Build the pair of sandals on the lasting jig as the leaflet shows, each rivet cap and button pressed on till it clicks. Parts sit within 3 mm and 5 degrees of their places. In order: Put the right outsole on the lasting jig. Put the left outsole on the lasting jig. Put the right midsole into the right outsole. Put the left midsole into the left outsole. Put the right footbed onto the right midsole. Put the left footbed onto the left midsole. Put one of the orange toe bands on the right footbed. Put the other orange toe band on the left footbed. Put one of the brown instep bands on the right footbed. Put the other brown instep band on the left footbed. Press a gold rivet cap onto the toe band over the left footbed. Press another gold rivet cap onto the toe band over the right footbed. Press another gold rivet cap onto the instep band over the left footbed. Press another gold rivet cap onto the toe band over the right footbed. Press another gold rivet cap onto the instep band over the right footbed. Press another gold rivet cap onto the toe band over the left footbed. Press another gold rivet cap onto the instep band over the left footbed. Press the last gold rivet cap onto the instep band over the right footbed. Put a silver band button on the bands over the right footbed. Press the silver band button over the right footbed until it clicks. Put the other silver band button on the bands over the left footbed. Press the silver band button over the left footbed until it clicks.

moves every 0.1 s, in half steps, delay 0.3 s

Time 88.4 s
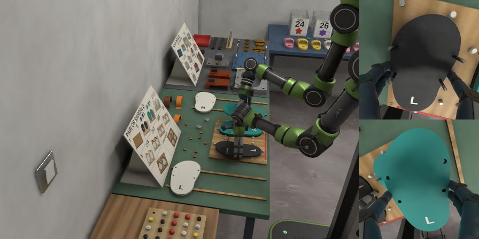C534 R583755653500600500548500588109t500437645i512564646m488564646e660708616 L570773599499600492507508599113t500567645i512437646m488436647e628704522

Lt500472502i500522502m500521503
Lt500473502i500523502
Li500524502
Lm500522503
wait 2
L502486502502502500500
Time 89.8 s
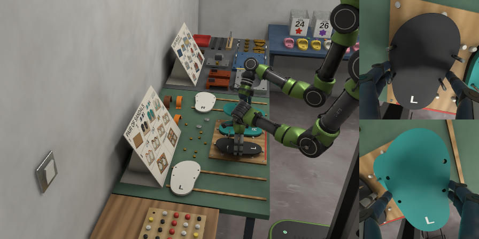C534 R583755653500600500548500588109t500437645i512564646m488564646e660708616 L571770601500600497510503599109t500563646i512437647m488437647e628704522

L502498498502500500500
hold
L502498498
hold
hold
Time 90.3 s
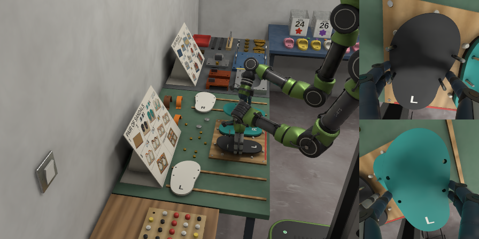C534 R583755653500600500548500588109t500437645i512564646m488564646e660708616 L571769603501600500512500599109t500563646i512437647m488437647e628704522

L502500500
L500504500500500498500
L500508500
L500510498502500498500
L502512498502500498500
L502512498
L502510498
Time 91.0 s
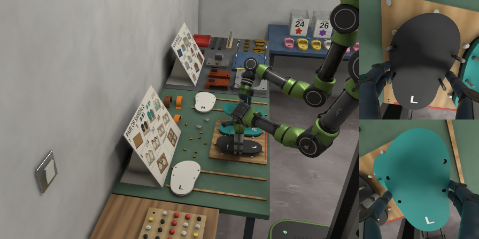C534 R583755653500600500548500588109t500437645i512564646m488564646e660708616 L571770603502600500512500599109t500563646i512437647m488437647e627704522

L502510498
L502510498
L500512498
hold
L502506498
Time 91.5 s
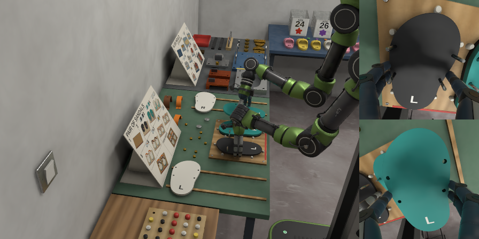C534 R583755653500600500548500588109t500437645i512564646m488564646e660708616 L571773603503600501512499599109t500563646i512437647m488437647e627704523

L502498498
hold
hold
hold
hold
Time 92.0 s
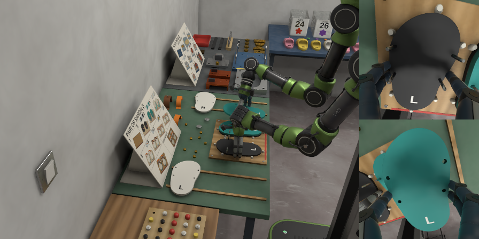C534 R583755653500600500548500588109t500437645i512564646m488564646e660708616 L571774603502600500512500599109t500563646i512437647m488437647e626704523

hold
Lt500483502i500516502m500514502
Lt500496501i500504501m500503501
Lt500501500i500499500m500499500
Lt500502500i500497500m500497500
Lt500503500i500496500m500497500
Lt500505500i500494500m500495500
Lt500507500i500493500m500494500
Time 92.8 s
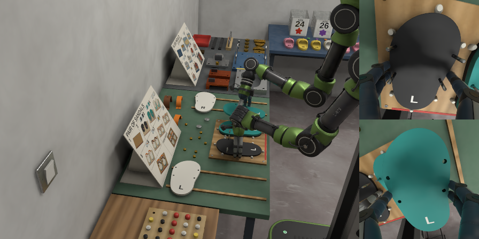C534 R583755653500600500548500588109t500437645i512564646m488564646e660708616 L571774603503600501512499599113t500565646i512436647m488436647e627704523

hold
Li500498500
hold
hold
hold
hold
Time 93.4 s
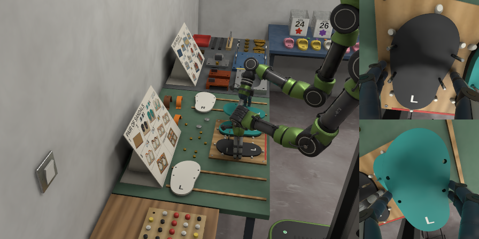C534 R583755653500600500548500588109t500437645i512564646m488564646e660708616 L571774603503600501512499599126t500574646i512428647m488428647e627704523

Lm500500499
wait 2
L502494500m500499500
L502480498
L502464498
L502450498
L503440495500502500500
L508432486500508500500
R500498490 L517434469500518502500
R495500462500498500500 L535448435501536504500
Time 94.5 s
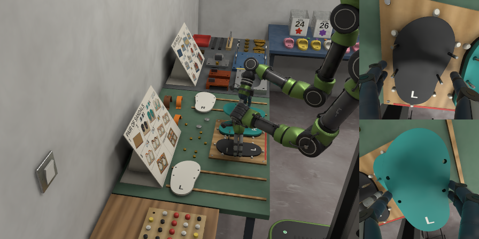C534 R583755653500600500548500588109t500437645i512564646m488564646e660708616 L571769603503600501512499599126t500574646i512428647m488427647e627704522

R490502431500496500500 L554468403501554508500
R483502395500492500500 L567488376500568510500
R478504370500490500500 L575502362500576512500
R474510354500490500500 L578512358501580514500
R473516352500490500500 L580520356499582514500
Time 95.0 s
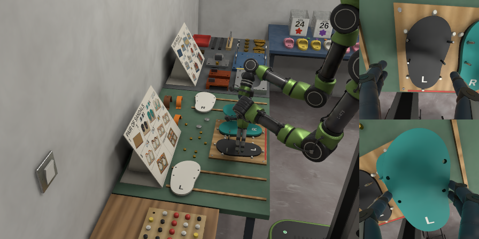C534 R581755647500600500547500588109t500437645i512564646m488564646e662709614 L576758592500600501532499595126t500574646i512428647m488427647e635707513

R473524365500490500500 L580522356497584517500
R477532384498490502500 L580524356496584521500
R480536412 L580524356494584523500
R487534439498494502500 L579522354491584528500
R492522467 L575518352487586531500
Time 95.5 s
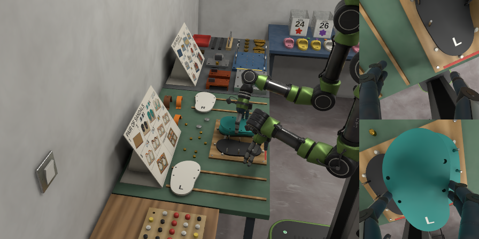C534 R576757623501600501542498591109t500437645i512564646m488564646e665709610 L589760567491599504573504568126t500574646i512428647m488427647e649709499

Rm500478502 L568514349483590531500
R499502494498500500500 L553508346479594530500
L537502345474598527500
L517494348469600520500
L496484356466602512500
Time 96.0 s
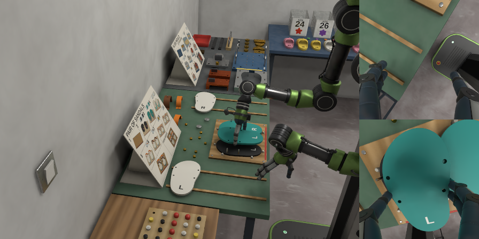C534 R573763611500600501538499593109t500437645i512564646m488564646e664709610 L602764538475596509596524517126t500574646i512428647m488427647e673704485

L473470365462602501500
L454454372458600493500
L436436380459596485500
L422422386460590481500
L413412392465584478500
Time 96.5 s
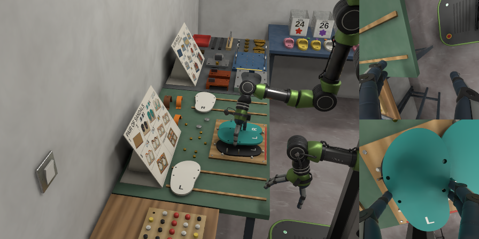C534 R573763610500600500538500592109t500437645i512564646m488564646e664709610 L604762509468594513579534449126t500574646i512428647m488427647e691698489

L410408394471578477500
L413406392478574478500
L420406386482572481500
L428406381487572486500
L434410382490572490500
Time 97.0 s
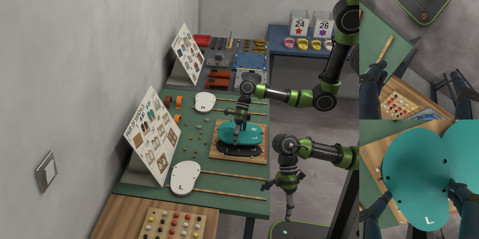C534 R573763610500600500538500592109t500437645i512564646m488564646e664709610 L589748487485599506535511407126t500574646i512428647m488427647e676705500

L442416391490566492500
L450426403493558493500
L460442424493546495500
L472456444495534497500
L484474466
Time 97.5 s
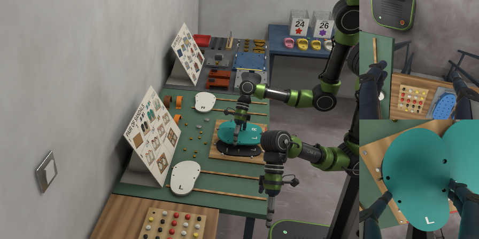C534 R573763610500600500538500592109t500437645i512564646m488564646e664709610 L574730466497600502487502401126t500574646i512428647m488427647e654709502

L493486483498510500500
hold
hold
hold
hold
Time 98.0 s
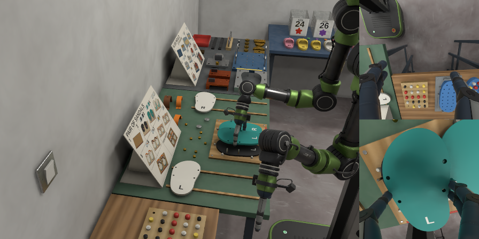C534 R573763610500600500538500592109t500437645i512564646m488564646e664709610 L568722455500600500465500406126t500574646i512428647m488427647e644709499

hold
hold
hold
R502500502 L503498504
R503500504
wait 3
R498498478
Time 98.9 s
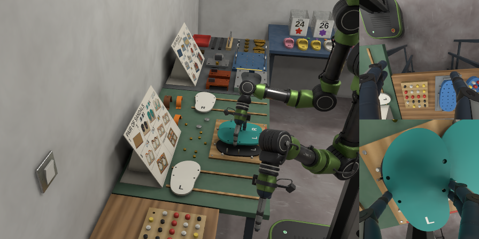C534 R573763610500600500538500592109t500437645i512564646m488564646e664709610 L568722455500600500465500406126t500574646i512428647m488427647e644709499

R494500458500498500500
R493502448
R494504454
R497504470
R499502484
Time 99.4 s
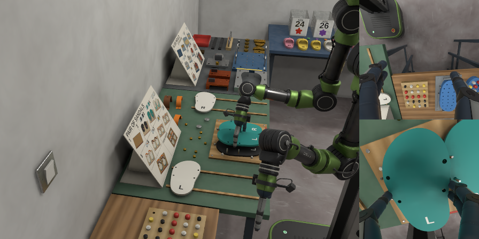C534 R572763607500600500538500593109t500437645i512564646m488564646e664709609 L568722455500600500465500406126t500574646i512428647m488427647e644709499

R501500494498500502500
hold
hold
hold
R502502502 L502500502
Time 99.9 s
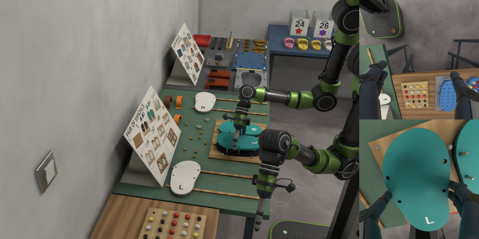C534 R571764602500600500537500593109t500437645i512564646m488564646e664709609 L568722455500600500465500406126t500574646i512428647m488427647e644709499

R502506502
R502510502
R502512502
R502514500
R502514500
R502514500
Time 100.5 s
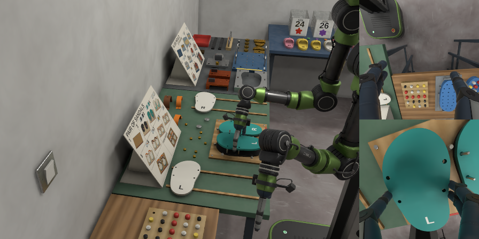C534 R571765602499600500537500593109t500437645i512564646m488564646e664709609 L568722455500600500465500406126t500574646i512428647m488427647e644709499

R502514500
R502514500
R502514502
R502514502
R502514502
